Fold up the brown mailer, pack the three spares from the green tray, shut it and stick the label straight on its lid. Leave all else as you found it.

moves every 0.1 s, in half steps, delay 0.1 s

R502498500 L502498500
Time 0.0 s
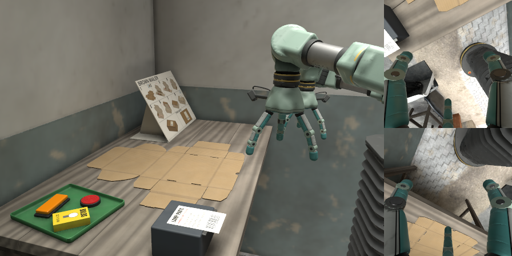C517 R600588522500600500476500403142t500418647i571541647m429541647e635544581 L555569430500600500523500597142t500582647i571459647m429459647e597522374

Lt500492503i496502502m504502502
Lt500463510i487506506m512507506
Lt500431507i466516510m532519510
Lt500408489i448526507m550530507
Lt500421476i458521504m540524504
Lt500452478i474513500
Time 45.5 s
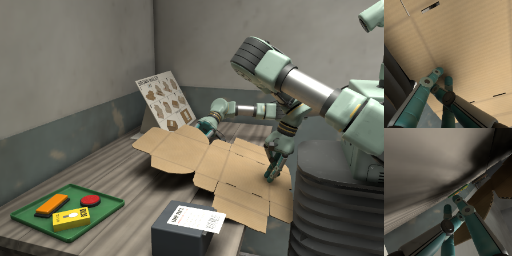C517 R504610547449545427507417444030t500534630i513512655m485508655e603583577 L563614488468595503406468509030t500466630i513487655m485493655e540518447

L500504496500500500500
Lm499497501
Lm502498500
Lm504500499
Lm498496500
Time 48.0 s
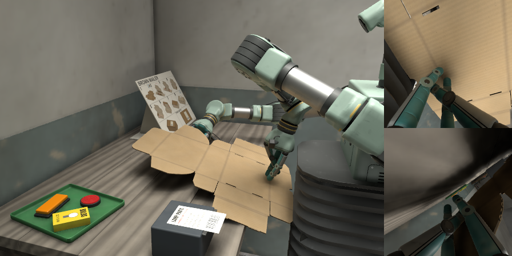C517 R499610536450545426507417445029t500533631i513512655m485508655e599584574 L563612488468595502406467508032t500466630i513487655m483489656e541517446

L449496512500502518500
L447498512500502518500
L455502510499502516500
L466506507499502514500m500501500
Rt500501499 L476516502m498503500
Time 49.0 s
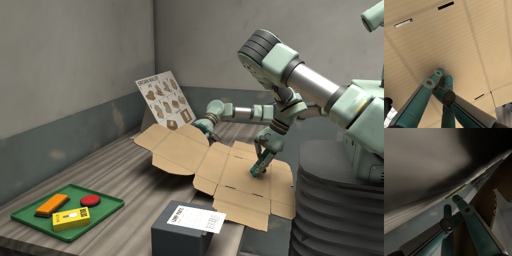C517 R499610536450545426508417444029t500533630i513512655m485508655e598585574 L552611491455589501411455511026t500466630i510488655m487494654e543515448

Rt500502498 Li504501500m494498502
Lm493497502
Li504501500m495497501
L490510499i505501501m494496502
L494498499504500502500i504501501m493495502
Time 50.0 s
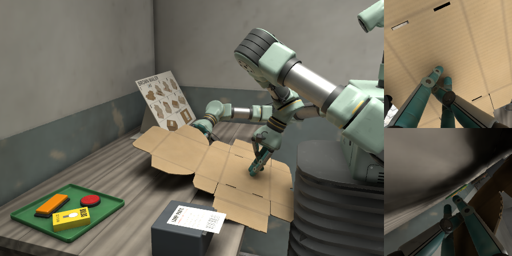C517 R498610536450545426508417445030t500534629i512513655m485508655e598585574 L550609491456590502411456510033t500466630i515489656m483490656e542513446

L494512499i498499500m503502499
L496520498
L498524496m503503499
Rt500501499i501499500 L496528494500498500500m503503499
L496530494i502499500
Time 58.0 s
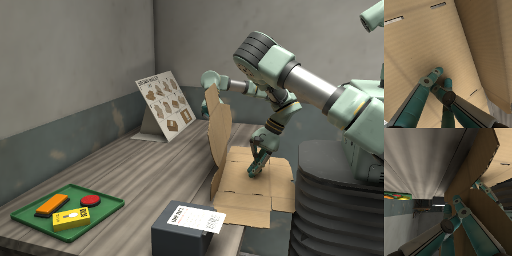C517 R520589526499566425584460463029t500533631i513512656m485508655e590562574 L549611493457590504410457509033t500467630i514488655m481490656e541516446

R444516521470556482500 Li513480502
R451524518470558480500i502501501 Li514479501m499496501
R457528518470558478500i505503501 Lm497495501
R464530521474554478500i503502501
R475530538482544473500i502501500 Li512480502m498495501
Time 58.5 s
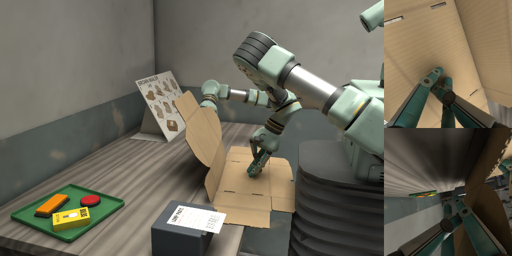C517 R508593530475551418559441445030t500534630i513513656m485508655e592570574 L549611493457590504410457509032t500467630i513488655m482491656e541516446

R483530558490534471500i499499499 Li513480502m499495500
R490530573495526466500
R494528569498520470500 Li514479502m498494501
R496518547500512478500 Li513479501m502496500
R500508520 Li512480501m503497500
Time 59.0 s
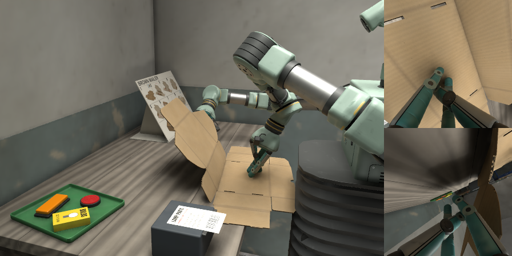C517 R505599542468552421532427439029t500534630i512512655m485508655e593573575 L550611493457590503410457509031t500467630i512488656m481491656e541516446

Li515478501m502496500
Lm503496500
Li512479502
Li515477502
Lm504497499
R498500498 Li513479502
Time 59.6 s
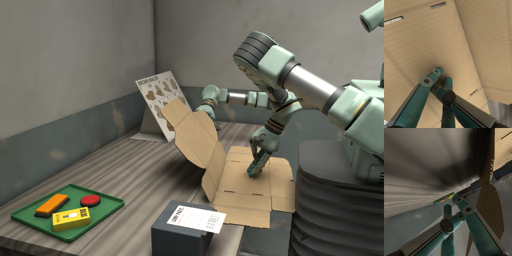C517 R505600544468553421529427439029t500534630i513512655m485508655e592571574 L550611493457590503410457509032t500467630i513488655m482491656e541516446

Li514478501m505497499
hold
Lm502498500
Li513479502
hold
Lm501498500
R500500498
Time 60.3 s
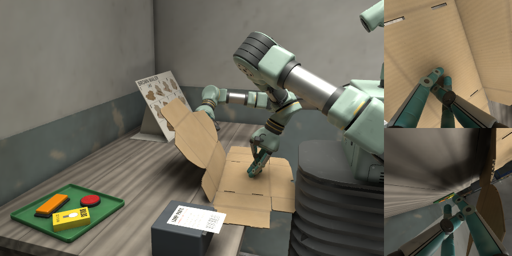C517 R505600544468553421529427439029t500534630i513512655m485508655e592571574 L550611492457590503410457509029t500467630i512488655m486491655e541516446

R510514501505506488500
R522534504511510469500 Lm500499500
R535550507516516454500
R539556509520520448500
R541556507522522448500 Li512479502
R541554507522522450500 Li512479502
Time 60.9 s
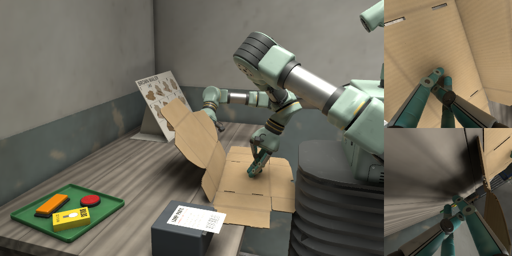C517 R510607545475564428510427432029t500534630i513512655m485508655e594570576 L550611492457590502410457509028t500467630i512489655m485492655e541516446

R532540503517518462500 Li511479502
R520524502
R508508499505504492500 Lm500499500
hold
Li512479502
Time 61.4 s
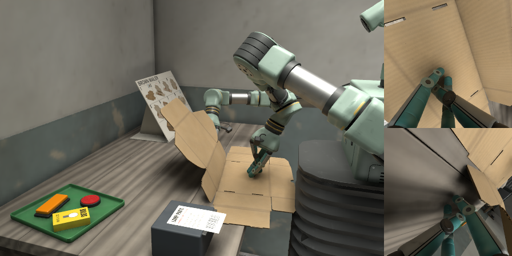C517 R516615547484576437485435425029t500534630i513512655m485508655e595569577 L550611492457590502410457509028t500467630i511489655m485492655e541516446

hold
R510496497
R534488497502500500500 Li513478502
R560480499504500498500
R578476500
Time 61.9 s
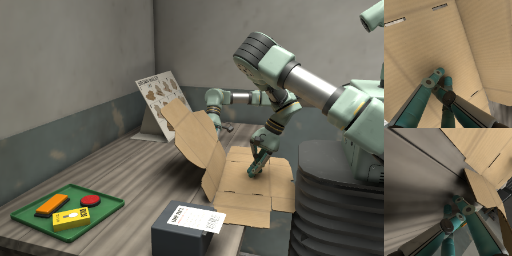C517 R518615547484577438485436425029t500534630i513512655m485508655e596569577 L550611492457590502410457509028t500467630i511489655m485492655e541516446

R584474497504500498500
R583474487i499500500 Li514478502
R580472477
R575472464502500500500 Li514477502
R568472452504500500500i501501501 Li515477502
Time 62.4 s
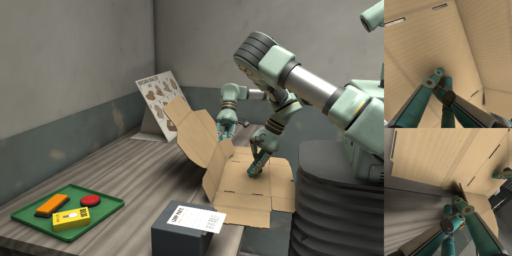C517 R535610545484579440484438423028t500534630i511511655m485508655e612566584 L550611492457590502410457509028t500467630i511489655m485492655e541516446

R557474439508500501500i502501501
R542480426512500503500 Li516476502m500499501
R523484418517502507500
R505488413523504510500t500501499
R485490413527506514500 Lm498498501
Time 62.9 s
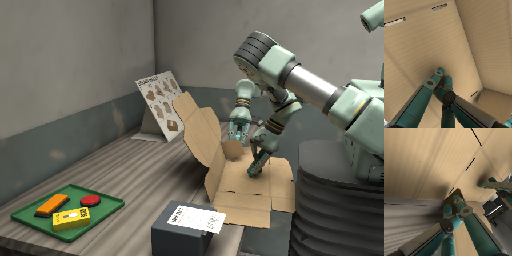C517 R545606532482583447485444419029t500533631i512512656m485508655e621565587 L550611492457590502410457509027t500467630i510489655m486492656e541516446

R465496419530508518500 Lm497497501
R450504428525508516500 Li517476501m497498501
R447508444519506514500 Li516477502
R461508465 Li518475501m498498500
Rm499502501 Li519475501m497498500
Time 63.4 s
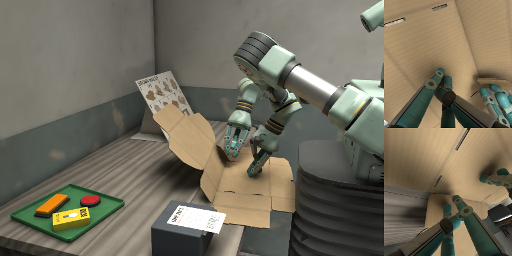C517 R536606517471588464486458410029t500534630i512512656m486507655e606565583 L549611492457590502410457509027t500467630i510489655m485492656e541516446

Lm498498500
Li519475502m495497501
Rm498502500 Li521474503m496498501
Rm497502501 Li522474503
R513494507498500498500 Lm497499500
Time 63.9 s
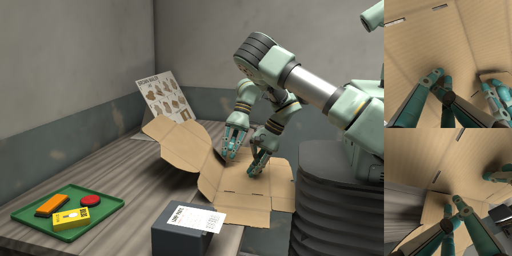C517 R535606517470588464486459410029t500534630i512512656m486508655e606565582 L549611492457590502410457509027t500467630i511488654m487493655e541516446

R530488518496498494500 Li521474502
R543488535489496491500m497501500 Li519476502m499500500
R546492546483494487500m499499500 Li520475501m500500499
R539498559477494486500 Lm500500499
R528498566473494484500m497501500
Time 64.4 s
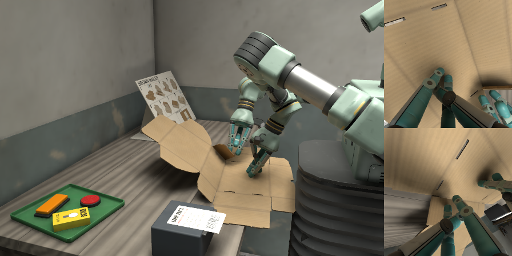C517 R542605522475587458485454413030t500534630i512512656m485508656e613564585 L549611492457590502410457509024t500467630i511489655m490495654e541516446

R508498574473492490500m497502500 Li524473501m494496501
R485496580476490496500m498502500 Li522474501
R447502585477486512500m499501500
R407508588476482526500m497502501
R374518577473478538500m497502501
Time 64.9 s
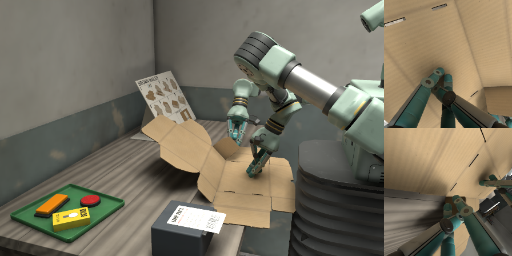C517 R540605538481578441490439422027t500534630i512512656m488506655e620565587 L550611492457590502410457509024t500467630i511488655m491495654e541516446

R354520558472476548500m496502501 Li522474502m494497501
R346512527472478550500m497502501
R341500499476480548500m497502500
R365488465481484542500 Li521475502
R397480438489484537500m499500500 Li522474501
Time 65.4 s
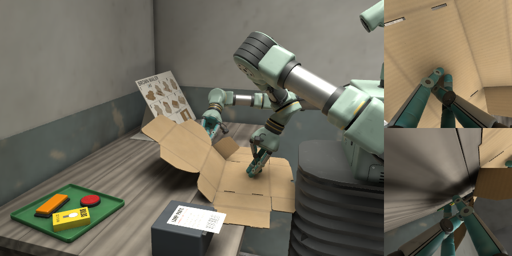C517 R510607547470557423523426436030t500534630i512512656m484509656e600573578 L549611492457590502410457509024t500467630i512488655m491495654e541516446

R446474424497480534500m501499500
R482466423503474534500 Li521475502
R519454438511466531500 Li524473502
R544444452517458531500
R561434463524450528500 Li522474502
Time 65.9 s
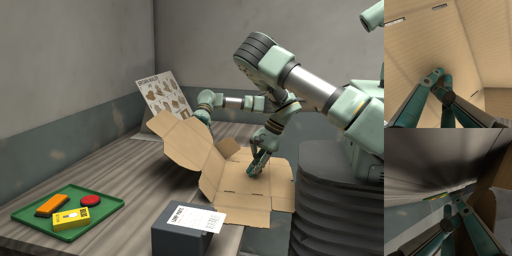C517 R502600533472550418550435443030t500534630i512512656m484508656e588575571 L549611492457590502410457509024t500467630i512488654m491495654e541516446

R569434466528446528500 Li520476502
R577442465530440524500 Li519476502
R584454467534438519500
R580458467529448512500 Li518477502
R570456478520466502500 Li516477502
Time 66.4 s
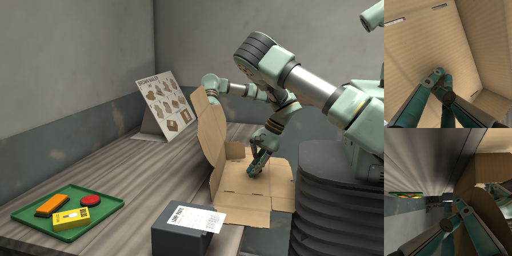C517 R518589527494563422580457459029t500533630i512512656m485508656e591565575 L550611492457590502410457509024t500467630i511489655m491495654e541516446

R563450485512484495500 Li517477502
R559448489507494491500 Li518477502
R557454487508494495500
R553468486510492501500t500503497
R539482487508490503500i501501500
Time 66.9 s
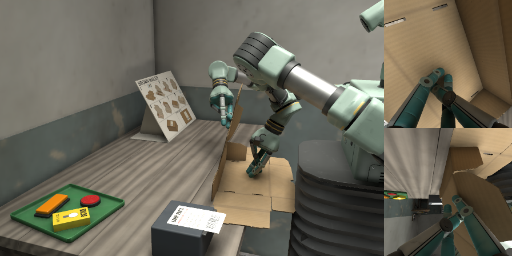C517 R531580524503569428584459464028t500533631i512511655m485508656e595557578 L550611492457590502410457509024t500467630i511489654m491495654e541516446

Ri501503500
R510498495i501504500
Ri503505501 Li517477503
R502500498500500500500i504506501 Li516478503
Li515478503
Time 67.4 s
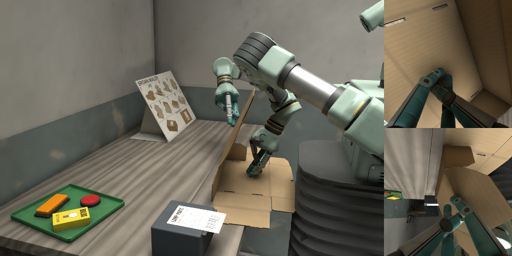C517 R535579523505572431586462466027t500534629i509508654m485508656e597555579 L550611492457590502410457509024t500467630i511489654m491495654e541516446

Ri504507502 Li513479502
R494500500498502498500i503507501 Le501512508
R478504504494506495500t500500501i504508502 L496518496i513480502
R462512507489508493500i506509502 L496514498i510481503
R451526508490508497500t500499501i507508502 L496512496
R449538508492506503500i507505502 L496508496i509482503
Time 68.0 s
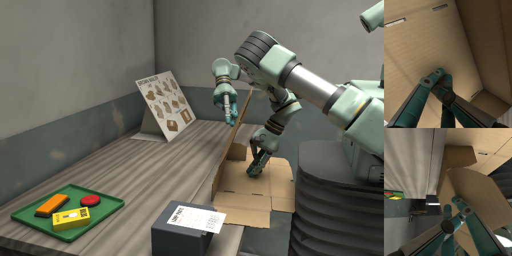C517 R532579524504570429585459465030t500534630i510513655m485508656e596556578 L549611492457590502410457510023t500467630i511489654m491495654e542515446

R449546508497504506500 L498506496i511482502
R451544508495508506500i504501501 L500504496i512483502
R447536510490518503500i500497500 L502502496i510485502
R445528517484530497500i497495499 L503500494i508488501
R444520529479538494500i496495499 L503498494i509488501
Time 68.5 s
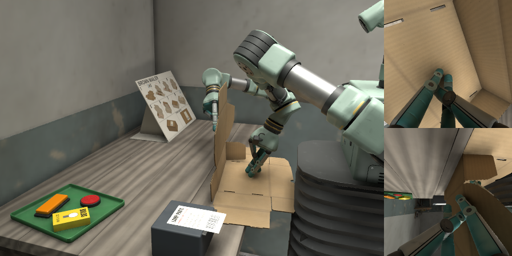C517 R521588526499566425583459463034t500534630i517517657m485508656e591561575 L549611492457590502410457509025t500467630i510485655m491495654e542515446

R454514554481536492500 L504496496i515486502
R473506591488524495500 L504492496i514487502
R500498616496512498500 L504492496i512489502
R534492620504506502500 L504492496i509492501
R568486597512504503500 L502492496i508493500
